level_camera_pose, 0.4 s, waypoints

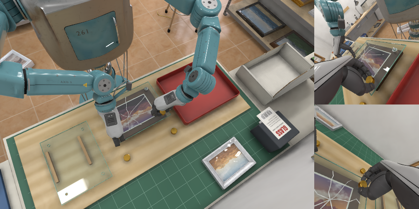R -97 704 225, -1 100 0, 26 0 -97, 17, tips 17 30 124, 25 62 126, 6 61 125. L 66 705 324, 1 100 1, 95 -2 30, 17, tips 15 -30 124, 24 -62 125, 6 -62 125. Base. Camera 768, 6 89 45, 100 -6 0
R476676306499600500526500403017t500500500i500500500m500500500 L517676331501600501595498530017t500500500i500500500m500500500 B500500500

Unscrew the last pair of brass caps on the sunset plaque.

R476676306500600500586500449002t499515495i498490496m500492497 L516676331500600501552499585003t502484495i499508498m500508497 B499500500
